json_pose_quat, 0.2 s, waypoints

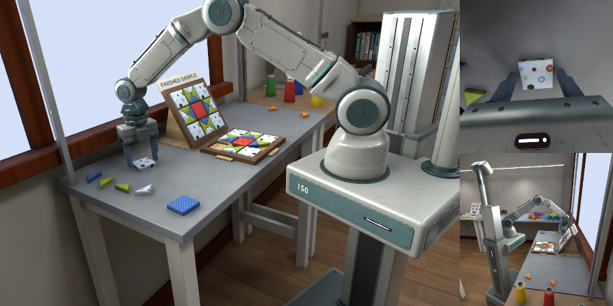R 395 -515 862, 0 0 -100, -100 1 0, 72. Base. Camera 760 398 1300, -56 -72 -41, -78 63 -4
{"arm": {"position": [0.395, -0.515, 0.862], "rotation": [0.000, -0.703, 0.711, 0.000], "gripper": 0.072}, "base": [0.000, 0.000, 0.000]}

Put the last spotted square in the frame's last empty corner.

{"arm": {"position": [0.395, -0.515, 0.861], "gripper": 0.033}}
